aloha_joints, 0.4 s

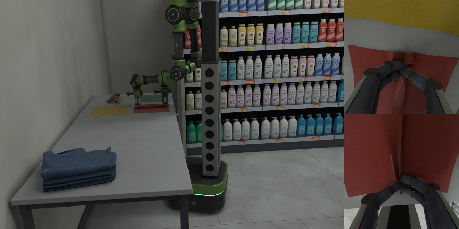R joints -49 -16 100 37 -65 111, 235 52 815, 0 0 -100, 30 -95 0, 0, tips 0 -7 143, 12 7 144, -12 6 144. L joints -7 -6 91 38 -71 106, 434 115 815, 0 0 -100, 31 -95 0, 0, tips 0 7 142, 12 -6 144, -12 -7 144. Torso joints 740. Base. Camera -414 2246 1452, 25 -92 -30, -97 -25 -4
[-0.116, -0.107, 1.591, 0.668, -1.235, 1.851, 0.00, 0.000, 0.007, 0.142, 0.012, -0.006, 0.144, -0.012, -0.007, 0.144, -0.863, -0.278, 1.744, 0.647, -1.139, 1.943, 0.00, 0.000, -0.007, 0.143, 0.012, 0.007, 0.144, -0.012, 0.006, 0.144, 0.740, 0.000, 0.000, 0.000]

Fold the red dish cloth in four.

[-0.116, -0.105, 1.581, 0.670, -1.231, 1.847, 0.00, 0.000, -0.013, 0.130, 0.012, 0.009, 0.137, -0.012, 0.009, 0.137, -0.861, -0.276, 1.736, 0.649, -1.137, 1.939, 0.00, 0.000, 0.014, 0.130, 0.012, -0.011, 0.135, -0.012, -0.010, 0.136, 0.740, 0.000, 0.000, 0.000]
